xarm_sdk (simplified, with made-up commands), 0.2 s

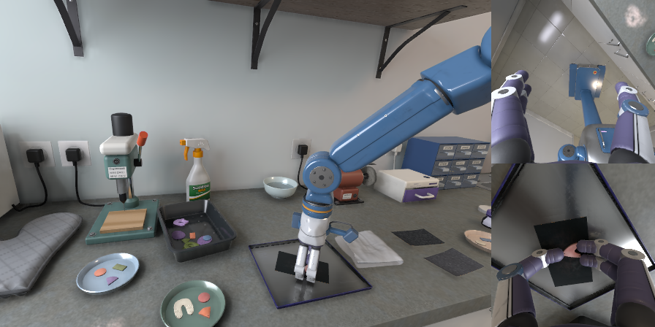R 487 -374 1, 0 -1 -100, -18 98 -1, 19, tips 0 -22 130, 12 13 130, -12 16 131. L 547 225 310, 0 0 -100, 0 -100 0, 126, tips 0 75 145, 12 -74 147, -12 -74 147. Camera 364 84 380, 53 -80 -29, -82 -56 5
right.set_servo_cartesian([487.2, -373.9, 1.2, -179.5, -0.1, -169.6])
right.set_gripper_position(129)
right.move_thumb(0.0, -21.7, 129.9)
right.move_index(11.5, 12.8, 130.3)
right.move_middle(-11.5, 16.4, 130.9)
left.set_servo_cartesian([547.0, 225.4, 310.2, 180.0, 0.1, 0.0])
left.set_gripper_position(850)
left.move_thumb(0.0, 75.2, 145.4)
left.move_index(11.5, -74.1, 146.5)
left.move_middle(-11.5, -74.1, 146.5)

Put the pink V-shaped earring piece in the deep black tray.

right.set_servo_cartesian([487.8, -374.0, 7.9, -179.6, -0.1, -169.6])
right.set_gripper_position(29)
right.move_thumb(0.0, -16.8, 127.8)
right.move_index(11.5, 11.5, 129.4)
right.move_middle(-11.5, 12.4, 129.2)
left.set_servo_cartesian([547.4, 224.9, 310.2, 180.0, 0.1, 0.0])
